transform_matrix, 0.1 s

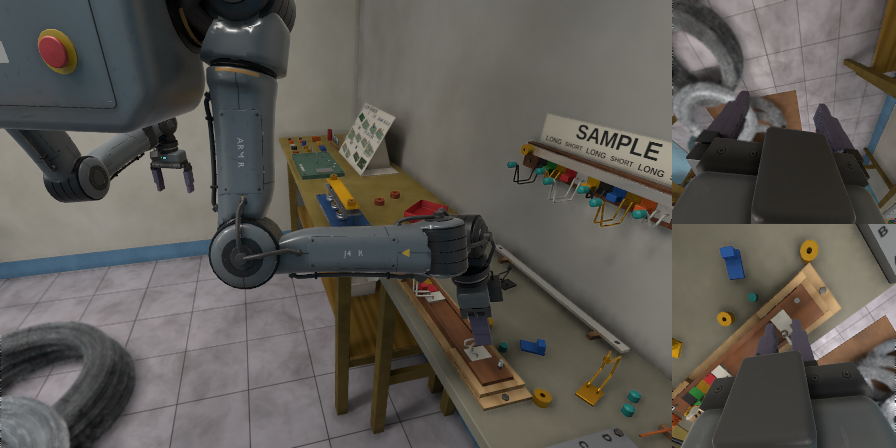R 38 -639 902, -4 -32 -95, -99 14 -1, 23. L 505 238 956, 0 0 -100, 0 -100 0, 94. Base. Camera -493 -440 1387, 88 13 -46, 15 -99 0
right matrix: -0.135 -0.990 -0.038 0.038 -0.937 0.140 -0.321 -0.639 0.323 -0.007 -0.946 0.902; gripper: 0.023
left matrix: 1.000 0.000 0.000 0.505 0.000 -1.000 0.000 0.238 0.000 0.000 -1.000 0.956; gripper: 0.094
base: 0.000 0.000 0.000

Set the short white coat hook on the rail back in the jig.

right matrix: -0.135 -0.990 -0.038 0.038 -0.937 0.140 -0.322 -0.639 0.324 -0.008 -0.946 0.902; gripper: 0.028
